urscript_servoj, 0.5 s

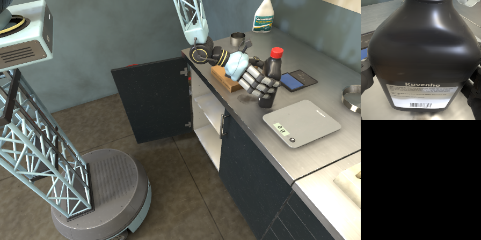R joints 13 65 -3 101 22 -54 87, 871 -304 990, 76 -52 -39, -56 -83 0, 115, tips 0 -68 176, 30 69 178, 0 70 178, -30 70 178. Torso joints 725. Camera 336 -832 1505, 21 66 -72, 92 -38 -8
servoj([0.2232, 1.1378, -0.0494, 1.7696, 0.3797, -0.9370, 1.5266])
rq_move(62)
set_thumb([0.000, -0.068, 0.176])
set_index([0.030, 0.069, 0.178])
set_middle([0.000, 0.070, 0.178])
set_ring([-0.030, 0.070, 0.178])
set_torso([0.725])

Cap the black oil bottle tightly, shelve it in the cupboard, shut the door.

rq_move(98)
set_thumb([0.000, -0.043, 0.176])
set_index([0.030, 0.053, 0.179])
set_middle([0.000, 0.054, 0.179])
set_ring([-0.030, 0.054, 0.180])
